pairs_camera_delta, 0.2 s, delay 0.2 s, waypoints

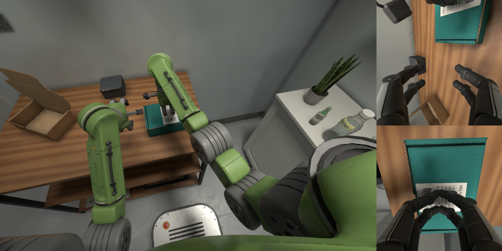R -96 -66 730, -1 54 84, -25 -82 52, 0, tips 19 -4 146, 18 6 146, -18 4 145, -18 -6 145. L -262 -47 626, -17 -15 97, 18 97 18, 60, tips 19 38 146, 18 -38 146, -18 -38 147, -18 38 146. Base. Head -12 56. Camera 1468, 0 -55 -83

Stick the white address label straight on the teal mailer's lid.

R: position x=+8 y=+25 z=-18 rotation rx=-0.3 ry=-0.5 rz=+0.5 thumb thumb_x=+0 thumb_y=+14 thumb_z=-7 index index_x=+0 index_y=-21 index_z=-12 middle middle_x=+0 middle_y=-20 middle_z=-12 ring ring_x=+0 ring_y=+21 ring_z=-11 | L: position x=+0 y=+1 z=-1 rotation rx=+0.2 ry=-0.1 rz=+0.0 grip=+1 thumb thumb_x=+0 thumb_y=+0 thumb_z=+0 index index_x=+0 index_y=+0 index_z=+0 middle middle_x=+0 middle_y=+0 middle_z=+0 ring ring_x=+0 ring_y=+0 ring_z=+0 | base forward=+0 left=+0 turn_left=+0.0
